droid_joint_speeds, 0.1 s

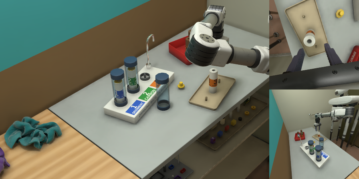R joints -67 111 82 134 71 81 -163, 578 -21 1013, 2 0 -100, 99 11 2, 54. Torso joints 666. Base. Camera -278 1194 1949, 61 -53 -59, -70 -71 -8

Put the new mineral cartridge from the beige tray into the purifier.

[-0.05, 0.01, -0.03, 0.07, 0.02, -0.01, 0.02, 0.51, 0.000, 0.000, 0.000, 0.00]
